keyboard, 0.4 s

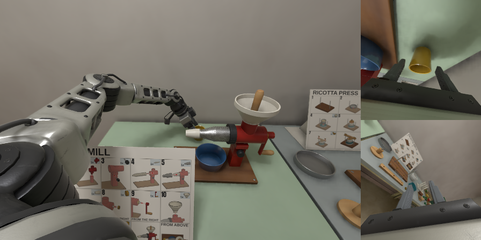R 614 239 -192, 38 4 92, 25 -97 -6, 41. L 80 436 570, 57 82 3, -5 0 100, 78. Base. Head 42 34. Camera 498, 0 56 83, 100 0 0

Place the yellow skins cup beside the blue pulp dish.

L> d14 f20 w1
